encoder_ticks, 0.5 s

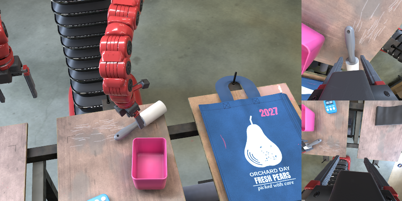R joints 42 36 -25 3 15 -38 11, 681 -209 300, 0 0 -100, 0 -100 0, 80. L joints 15 29 -17 -2 -10 -29 -39, 655 122 57, -11 19 -98, -86 -51 0, 56. Torso joints 771. Camera 1407 65 1106, -62 9 -78, 18 98 -2
2531,2459,1769,2082,2219,1619,2177,80,2224,2375,1850,2023,1931,1716,1605,56,771

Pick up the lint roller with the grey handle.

2531,2459,1769,2082,2219,1619,2177,80,2159,2348,1896,2041,1892,1717,1581,56,771
